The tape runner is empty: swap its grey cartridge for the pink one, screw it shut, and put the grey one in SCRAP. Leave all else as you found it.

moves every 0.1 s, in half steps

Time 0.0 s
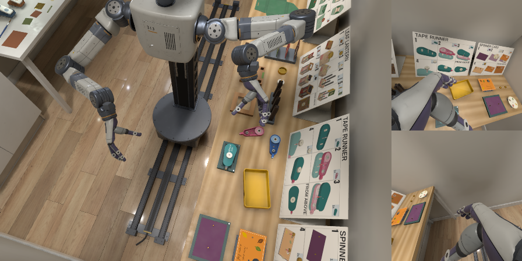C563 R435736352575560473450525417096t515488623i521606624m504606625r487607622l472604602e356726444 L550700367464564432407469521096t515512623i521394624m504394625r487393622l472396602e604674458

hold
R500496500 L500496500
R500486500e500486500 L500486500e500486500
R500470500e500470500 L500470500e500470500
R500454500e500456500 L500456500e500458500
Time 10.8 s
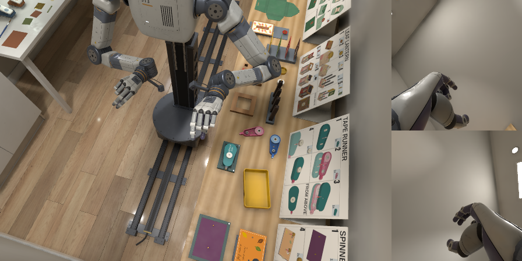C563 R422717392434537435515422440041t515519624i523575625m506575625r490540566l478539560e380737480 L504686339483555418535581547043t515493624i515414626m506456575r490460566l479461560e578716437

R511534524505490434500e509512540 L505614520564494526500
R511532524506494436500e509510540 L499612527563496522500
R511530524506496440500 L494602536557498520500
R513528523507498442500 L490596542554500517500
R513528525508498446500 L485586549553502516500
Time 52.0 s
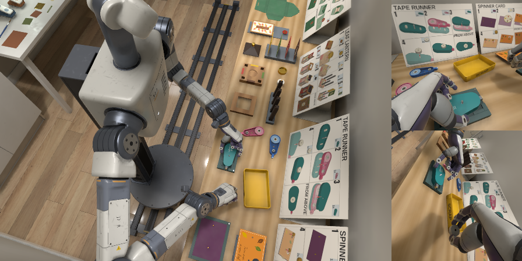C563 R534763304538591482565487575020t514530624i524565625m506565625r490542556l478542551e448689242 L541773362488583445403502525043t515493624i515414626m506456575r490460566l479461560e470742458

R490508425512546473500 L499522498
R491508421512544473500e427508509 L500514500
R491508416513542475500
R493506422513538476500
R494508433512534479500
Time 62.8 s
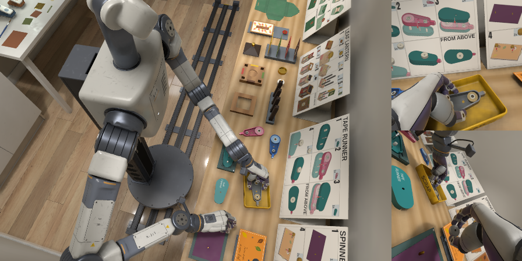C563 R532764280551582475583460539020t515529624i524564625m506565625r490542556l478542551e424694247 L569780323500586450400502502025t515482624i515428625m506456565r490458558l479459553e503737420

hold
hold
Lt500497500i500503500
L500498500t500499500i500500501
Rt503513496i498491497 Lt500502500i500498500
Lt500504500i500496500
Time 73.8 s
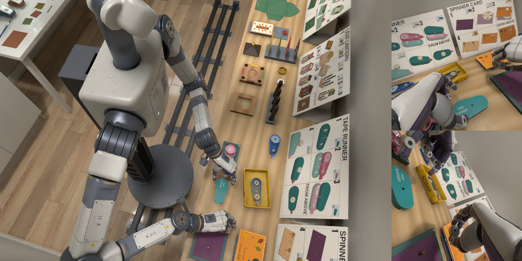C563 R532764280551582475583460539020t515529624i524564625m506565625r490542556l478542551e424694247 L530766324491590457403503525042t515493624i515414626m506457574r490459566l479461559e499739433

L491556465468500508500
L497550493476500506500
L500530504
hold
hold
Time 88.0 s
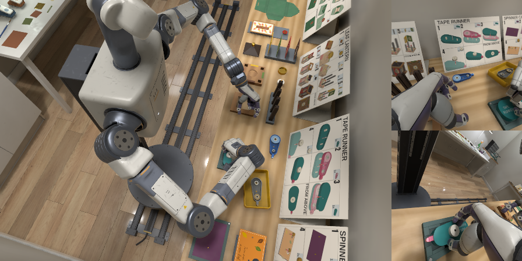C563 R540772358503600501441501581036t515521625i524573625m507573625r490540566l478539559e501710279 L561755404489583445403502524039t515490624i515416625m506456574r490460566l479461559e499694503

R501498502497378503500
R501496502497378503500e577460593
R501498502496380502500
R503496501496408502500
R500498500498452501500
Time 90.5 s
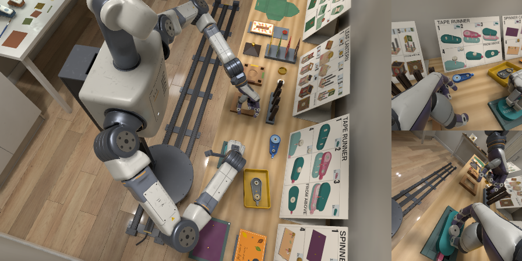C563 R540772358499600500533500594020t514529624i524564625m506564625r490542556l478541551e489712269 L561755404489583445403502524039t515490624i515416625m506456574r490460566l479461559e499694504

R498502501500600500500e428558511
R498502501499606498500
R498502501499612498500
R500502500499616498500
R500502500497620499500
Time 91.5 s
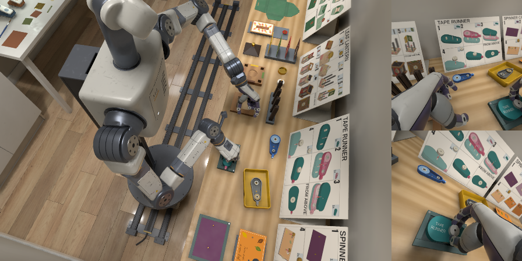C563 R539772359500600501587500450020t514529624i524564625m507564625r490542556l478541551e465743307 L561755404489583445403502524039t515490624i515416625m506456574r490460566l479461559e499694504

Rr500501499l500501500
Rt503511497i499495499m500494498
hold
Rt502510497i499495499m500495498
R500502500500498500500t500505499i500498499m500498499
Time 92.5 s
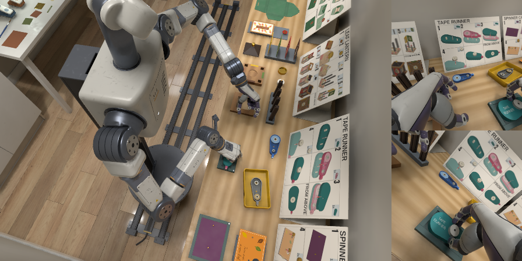C563 R540772359500600499600500495033t515523624i524571625m507571625r490542557l478541552e467739295 L561755404489583445403502524039t515490624i515416625m506456574r490460566l479461559e499694504

R500496500503384501500t500497500m500503500r500499504l500499504e536430376
R500496500503380501500r500498504l500499502
R502496499503382501500r500499505l501498504
R502498499503388501500
R502498499503392501500r500501503l501499503
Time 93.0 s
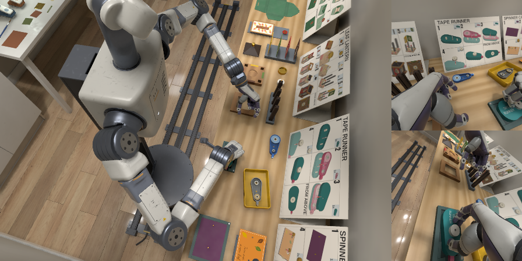C563 R539772359500600499558501581036t515521624i524572625m507573625r490540565l479539558e480720271 L561755404489583445403502524039t515490624i515416625m506456574r490460566l479461559e499694503

R502498499503396501500r500500502
R504498498503398501500l500500501
R503498501503398501500
R503498501503392501500
R501498502501386502500l500500501
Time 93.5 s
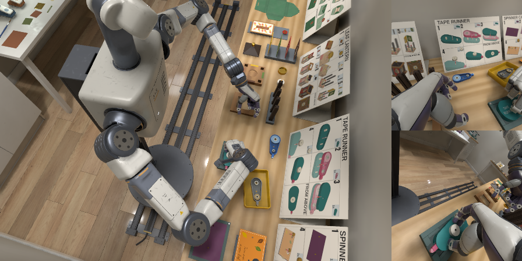C563 R540772358500600500472500596036t515521624i524572625m507573625r490540566l479539559e498708273 L561755404489583445403502524039t515490624i515416625m506456574r490460566l479461559e499694503

R502498504501382502500e577480577
R502498504501380502500
R501498502500380500500
R499498503500380500500e564468594
R501498502498386501500
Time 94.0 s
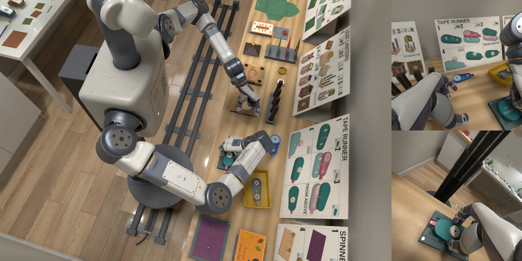C563 R540772358500600501406500534036t515521624i524572625m507573625r490540566l478539560e515703294 L561755404489583445403502524039t515490624i515416625m506456574r490460566l479461559e499694503

R503498501498422501500
hold
hold
R499498498
hold
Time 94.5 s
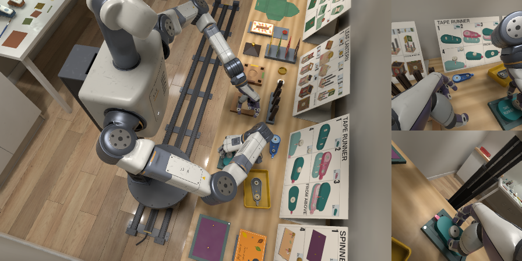C563 R540772358500600500400500501036t515521624i524572625m507573625r490540566l478539560e519700301 L561755404489583445403502524039t515490624i515416625m506456574r490460566l479461559e499694503

hold
R501502502498498501500t500511500i500490500m500489500
R499504503t501504499i500499500m500498499l500500499
R499504503t501509498i499496499m499495498r500501498l501501498
R501502502500502500500t500499500i500495500m500495500r500501500l501500500
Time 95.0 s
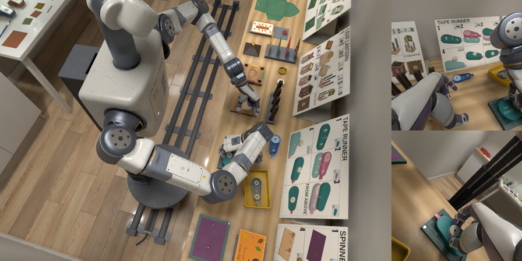C563 R540772359499600499400499500024t516528624i524568625m506567624r490540565l479539559e519700302 L561755404489583445403502524039t515490624i515416625m506456574r490460566l479461559e499694503

R500500500500512500500t500497501i500496501m500497501l500500501
R500500500500524500500t500498501i500501501m500501501r500500501e495500480
R500502500500544500500t500506499i499500499m500500499r500500499l500500499
R500502500500562500500t501515497i499494498m500494498r500500497l501500497
R499500498502586499500t501513497
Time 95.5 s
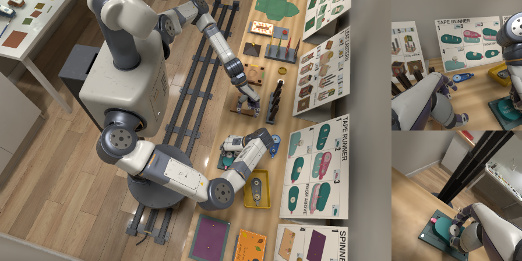C563 R540772359499600499406500535021t515528624i524565625m507565625r490541564l479539558e517702296 L561755404489583445403502524039t515490624i515416625m506456574r490460566l479461559e499694504

R499500498501606497500r500500497l501500497e448518414
R499500498500616500500t502513496i499494498m499493497r500500497
R499500498500620500500t502515496i499493498l500500498e433512410
R497500499502614499500r499500497l500500498
R497500499502612499500t503515496l500500498
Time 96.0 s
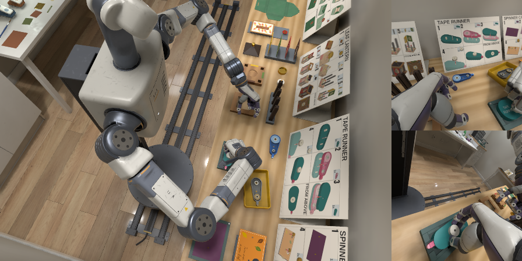C563 R540772359499600499478501598021t514529624i524565625m506564625r490540560l479539554e502705275 L561755404489583445403502524039t515490624i515416625m506456574r490460566l479461559e499694503

R498500501502604499500i499493498r500501497l500501498
R498500501501596497500e438524464
R496500502501592497500
R496502502500596500500r500501498l500501499
R498502501500598500500
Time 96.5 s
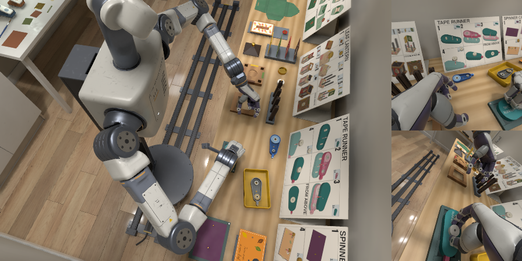C563 R540772358498600500559501581021t515529624i524565625m506564625r490542557l479541552e487712267 L561755404489583445403502524039t515490624i515416625m506456574r490460566l479461559e499694503

R498502501499606498500
R498500501499614498500r499501499l500501499
R498500501499618498500
R499500503497620499500
R501500502497620499500e474570628
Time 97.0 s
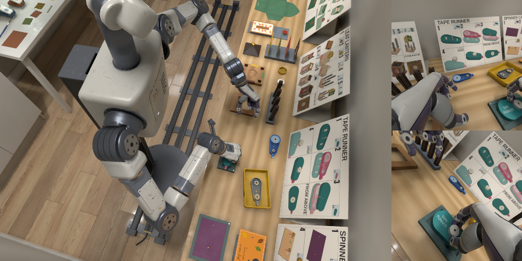C563 R540772358500600502600500495021t515529624i524565625m506564625r490543556l478542551e471733285 L561755404489583445403502524039t515490624i515416625m506456574r490460566l479461559e499694503

R501500502497618499500
R498500501497582499500
R496500502496538502500
R499500498496510502500
hold
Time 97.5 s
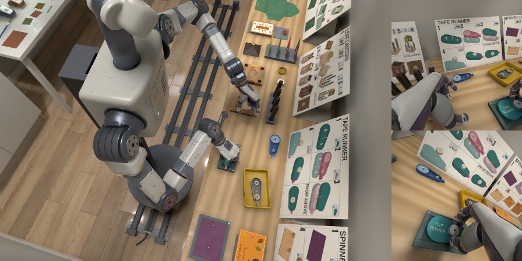C563 R539772358500600501586500450021t515529624i524565625m506564625r490543556l478542551e469741304 L561755404489583445403502524039t515490624i515416625m506456574r490460566l479461559e499694503

R500500500
hold
R500500500500498500500t502509498i499495499m500496499
R500500500500494500500t500502500i500499500m500499500
R500500500500480500500t500498500i500502500m500502500
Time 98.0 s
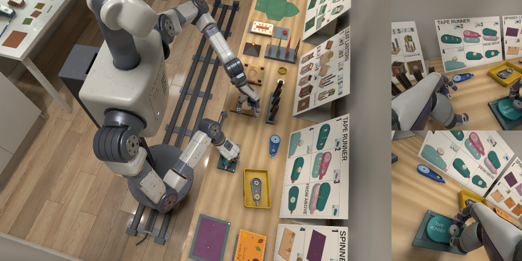C563 R539772359500600500588500452022t515527624i524566625m506564625r490543556l478542551e469741304 L561755404489583445403502524039t515490624i515416625m506456574r490460566l479461559e499694503

R500498500500452500500t500496500i500504500m500504500e508482439
R500498500500422500500t500494500i500506500m500507500r500499501l500499501
R501496497500398500500i500505500m500506500r500497503
R500496500500384500500r500498506l501498505e527432380
R500496500503380501500l501499503
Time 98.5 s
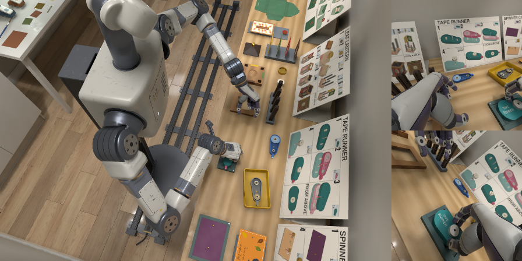C563 R539772359500600499596500528035t515522624i524572625m506572625r490540560l478540554e473732283 L561755404489583445403502524039t515490624i515416625m506456574r490460566l479461559e499694503

R502496499503382501500l501499505
R502498499503388501500r500500502l500499504
R502498499503396501500r500500502l500499504
R502498499503402501500r500500502
R502498499503406501500r500500502e576426494
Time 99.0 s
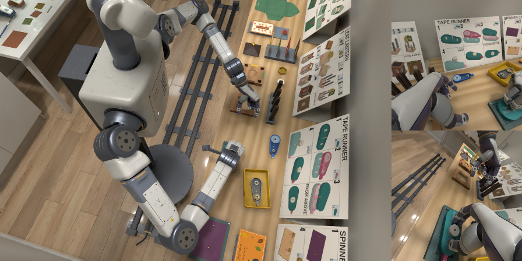C563 R539772358500600499536501593036t515521625i524572625m506572625r490540564l478539559e488711267 L561755404489583445403502524039t515490624i515416625m506456574r490460566l479461559e499694503

R502498499503406501500r500500502
R504498500503404501500
R503498501501400502500
R502498504501392502500
R500498504501384502500
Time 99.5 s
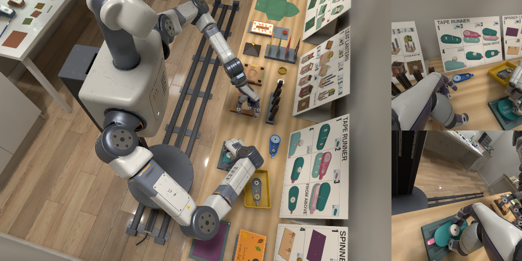C563 R540772358500600500451500587036t515521625i524572625m506572625r490540566l478539560e504703276 L561755404489583445403502524039t515490624i515416625m506456574r490460566l479461559e499694503

R500498504501380502500
R501500502498380501500e566480597
R501500502498382501500
R501498502498388501500e551468589
R501498502498424501500
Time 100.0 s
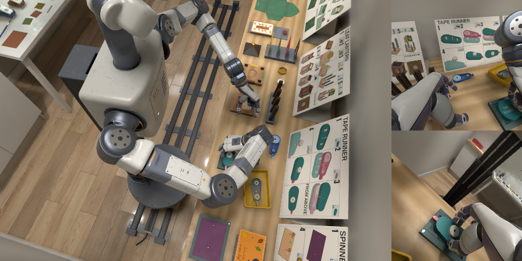C563 R540772359500600500400500506036t515521625i524572625m506572625r490540566l478539560e519699299 L561755404489583445403502524039t515490624i515416625m506456574r490460566l479461559e499694503

R502498499
R499500498498494501500
hold
hold
R498502501t500511500i500490500m500490500
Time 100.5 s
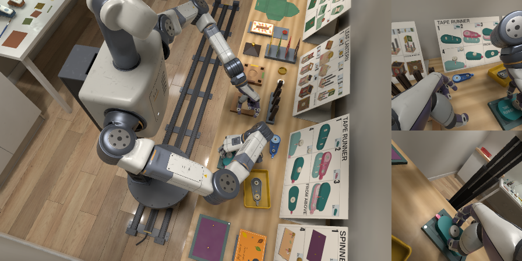C563 R540771358500600499400500500035t515522625i524572625m506572625r490540566l478539560e521697302 L561755404489583445403502524039t515490624i515416625m506456574r490460566l479461559e499694503

R497504503501502502500t500505499i500498500m500498500
R496504502t500504500i500496500m500497500
R498502501502502499500t500501500i500499500m500499500
R500502500502512499500t500508498i499494499m500495499r500500499l501501499
R500502500500524500500t501514496i499493498m500493498r500500497l501501497
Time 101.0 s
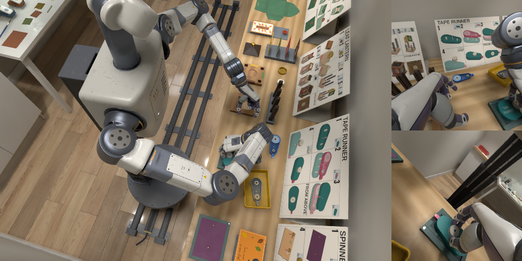C563 R540772359500600500400500506022t515528624i524565625m506565625r490540565l479539559e520698301 L561755404489583445403502524039t515490624i515416625m506456574r490460566l479461559e499694503

R499500498500544500500t501516496i499493498m500493498e488504468
R497500499500560500500t502515496r500500497l501500497
R497500499500586500500r500500497
R497502499500606500500m500493497l500500498e452516412
R499500498500618500500r500500497l500500498
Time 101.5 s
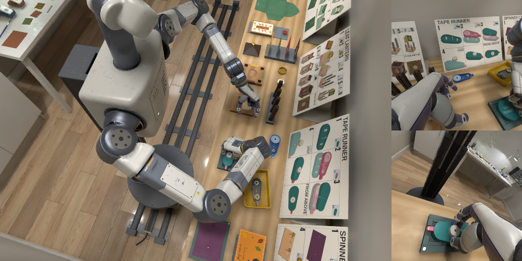C563 R540772359500600499427500568021t514529624i524564625m506565625r490540560l479539555e513700287 L561756404489583445403502524039t515490624i515416625m506456574r490460566l479461559e499694503

R499500498502618499500
R499500498502610499500t504515496r500501497l500501498
R497500499502604499500e445498433
R498502501502598499500e442512449
R498500501502592499500t504514496i499494498r500501499l500501498e432536467
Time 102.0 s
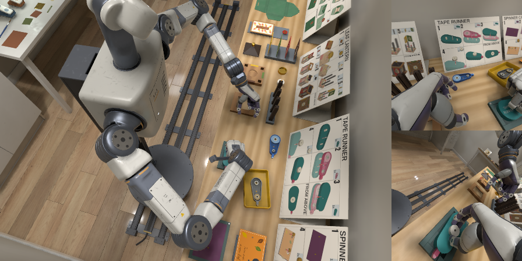C563 R540772358499600500511500599020t514529624i524564625m506565625r490541557l478541552e499702269 L561755404489583445403502524039t515490624i515416625m506456574r490460566l479461559e499694504

R498500501500588500500
R498502501499590498500e432558496
R498502501499594498500r500501499
R498502501499600498500
R500500500499610498500
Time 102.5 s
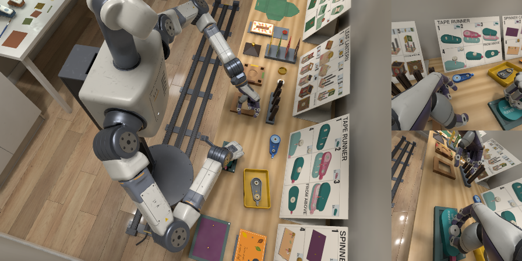C563 R539772358499600501580500560020t515529624i524565625m506565625r490542556l478541551e482718269 L561755404489583445403502524039t515490624i515416625m506456574r490460566l479461559e499694503

R500500500499616498500
R500500500497620499500e457586603
R500500500497622499500
R500500500497622499500e485562632
R498500501497600499500
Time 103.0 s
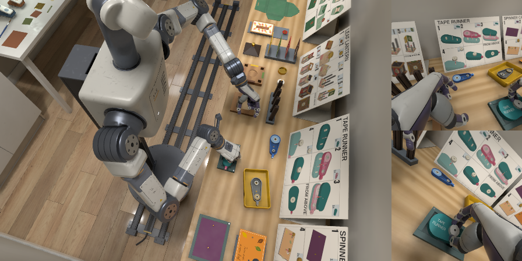C563 R539772358500600501593500463021t516529624i524565625m506565625r490542556l478541551e471738295 L561755404489583445403502524039t515490624i515416625m506456574r490460566l479461559e499694503

R498500501496554500500
hold
R499500498498504501500
hold
R500500500500500500500
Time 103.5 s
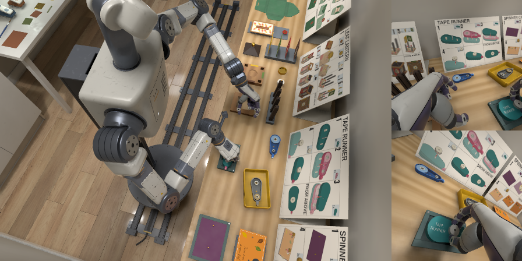C563 R539772358500600500586500449021t516529624i524565625m506565625r490542556l478541551e471740303 L561755404489583445403502524039t515490624i515416625m506456574r490460566l479461559e499694503

hold
hold
R500500500500496500500t501511497i499494499m500495498
R500500500500488500500t500504499i500498499m500498499
R500498500500460500500t500499500i500501500m500501500
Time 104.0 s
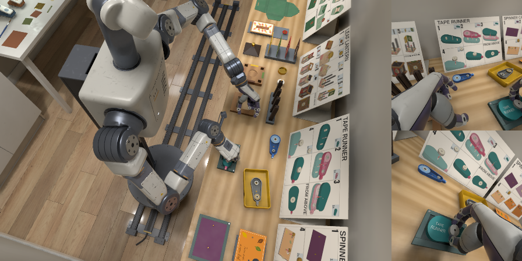C563 R539772358500600500589500455022t516528624i524566625m506565625r490542556l478541551e471740302 L561755404489583445403502524039t515490624i515416625m506456574r490460566l479461559e499694503

R500498500500430500500t500497500i500503500m500503500e508472420
R502496499500404500500t500495500i500504500m500505500
R501496497500388500500t499494500i500506500m500506500r500498503l501498502
R499496498500380500500i499504500r500498506l501498505e533420384
R498498501503382501500r500500505l500499504
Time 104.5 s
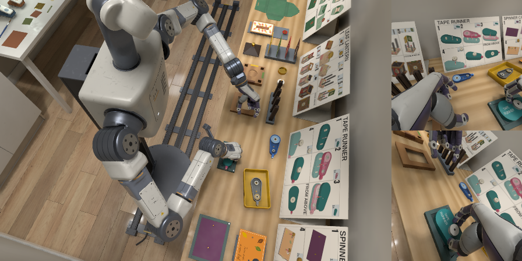C563 R539772358500600499591500541035t515522624i524572625m506572625r490540560l479539554e475728278 L561755404489583445403502524039t515490624i515416625m506456574r490460566l479461559e499694504

R500498500503388501500r500500503l500501504
R502498499503394501500r500500502l500500504
R502498499503400501500r500500502
R504498498503404501500r500500502l500499502
R504498498503406501500r500500502e571436507
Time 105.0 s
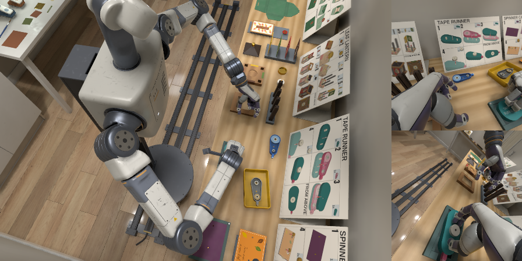C563 R539772358500600499525501597036t515521624i523572625m506572625r490541564l478539559e492707267 L561755404489583445403502524039t515490624i515416625m506456574r490460566l479461559e499694503

R504498500503406501500r500500502
R503498501501406502500l501500501
R501498502501398502500
R501498502501390502500
R501498502501384502500
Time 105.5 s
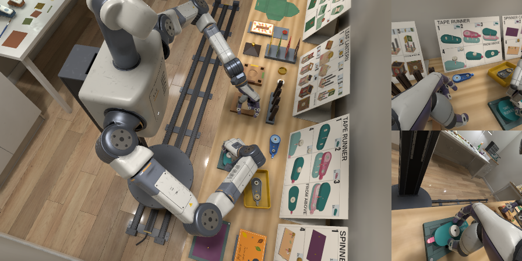C563 R540772358500600500441500581036t515521624i523572625m506572625r490541566l479539560e507702278 L561755404489583445403502524039t515490624i515416625m506456574r490460566l479461559e499694503

R499500503500380500500e567484595
R501498502498380501500
R501498502498382501500
R500498500498410501500
R500500500498452501500
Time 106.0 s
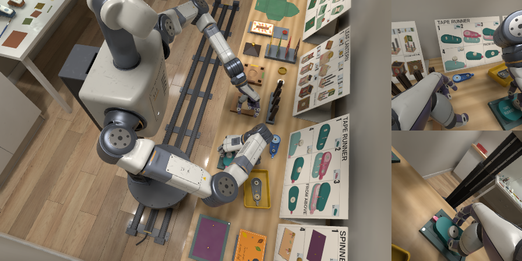C563 R539772359500600501400500503036t515521624i523572625m506572625r490541566l479539560e520698299 L561755404489583445403502524039t515490624i515416625m506456574r490460566l479461559e499694503

hold
hold
hold
R501502502t500506500i500494500m500494500
R502504504t500501500i501500500m500500501
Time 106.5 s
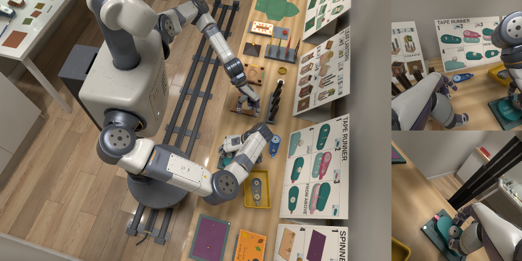C563 R540772359500600500400500501030t515524624i523569625m506570625r490541566l479539560e520698301 L561755404489583445403502524039t515490624i515416625m506456574r490460566l479461559e499694503

R501504502499500498500t500507499i500498500m500498500r500500499l500500499
R502502499499502498500t500503500i500496500m500495500r500499500l500500499
R501500497500512500500i500496500m500495500l499500500
R500500500500524500500t500502501i500496500m500495500l500500501e497498484
R500500500500542500500t500498500i500496500m500501500
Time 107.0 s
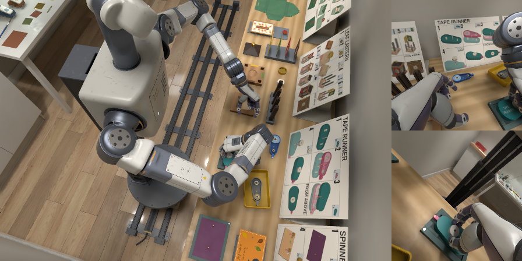C563 R540772359500600499401500512024t515527625i524566625m506565625r490540566l478539560e520698300 L561755404489583445403502524039t515490624i515416625m506456574r490460566l479461559e499694503

R500500500500562500500t500499500i500498500m500499500
R499502498500586500500t500506499m500497499l500500499
R499502498500606500500t501512498i499497499m500494498r500500497l501500497e451516415
R499500498502616499500t501510498
R499500498502618499500t502509498i499496499m500494498r500500497l501501497
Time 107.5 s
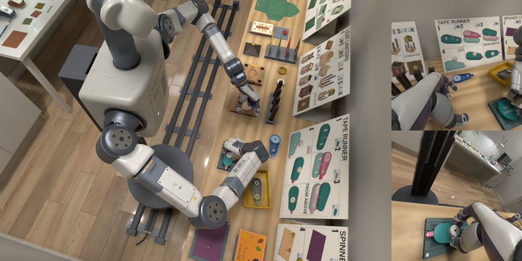C563 R540772358500600499442501582022t514528624i524565625m507565625r491540563l479539557e510701283 L561755404489583445403502524039t515490624i515416625m506456574r490460566l479461559e499694503

R499500498502616499500t502510497i499495498m499493497r500500497l501500497e436504417
R500500500502610499500t502513496i499494498m499492497l500500498e438506431
R498500501502604499500t502514496i499494498r500500497l500500498e429528451
R498500501502598499500r500500497l500500498e428544467
R500500500500594500500l500501498
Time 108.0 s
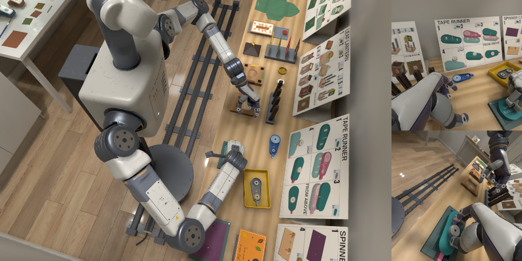C563 R539773358499600500530500596021t515529624i524564625m506565625r491540559l479539553e493707268 L561755404489583445403502524039t515490624i515416625m506456574r490460566l479461559e499694503

R500500500499592498500
R501500502499594498500r499501499l500501498
R501500502499602498500
R501500502499612498500
R500500500499618498500r500501499l500501499
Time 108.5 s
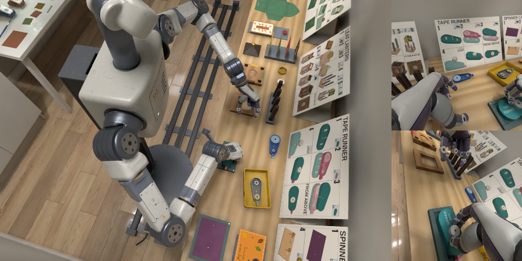C563 R540772358499600501592500538021t515529624i524564625m506565625r490540557l479541551e478724274 L561755404489583445403502524039t515490624i515416625m506456574r490460566l479461559e499694504

R500500500499620498500
R500500500498622501500
R500500500498620501500r500502499e486556634
R499500503496588502500
R499500503496542500500
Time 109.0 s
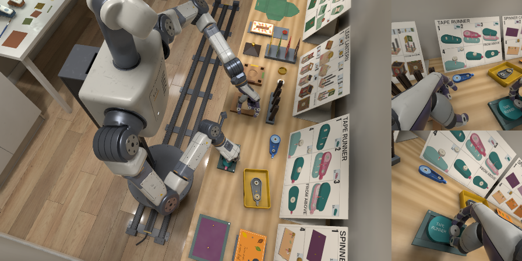C563 R540772358500600501587501451021t515529624i524564625m506565625r490543556l478542551e471740301 L561755404489583445403502524039t515490624i515416625m506456574r490460566l479461559e499694503

Rt502512497
Rt501508498i499496499m500495498
R500500500500500500500
hold
Rt501506499i500498500m500497499
